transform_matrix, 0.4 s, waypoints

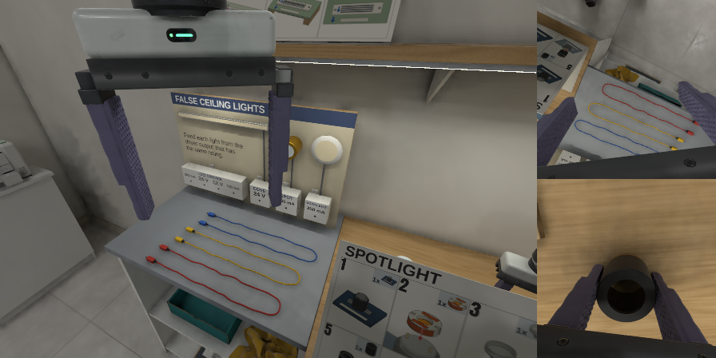R 364 -620 26, 0 0 -100, 73 69 0, 58. L 372 13 444, 0 0 -100, 0 100 0, 128. Base. Camera 159 -15 595, 84 -14 -52, -16 -99 0
right matrix: -0.687 0.727 0.001 0.364 0.727 0.687 -0.003 -0.620 -0.003 -0.001 -1.000 0.026; gripper: 0.058
left matrix: -1.000 0.000 -0.001 0.372 0.000 1.000 0.001 0.013 0.001 0.001 -1.000 0.444; gripper: 0.128
base: 0.000 0.000 0.000

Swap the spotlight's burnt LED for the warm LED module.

right matrix: -0.846 0.533 0.000 0.426 0.533 0.846 0.001 -0.511 0.000 0.001 -1.000 0.125; gripper: 0.048
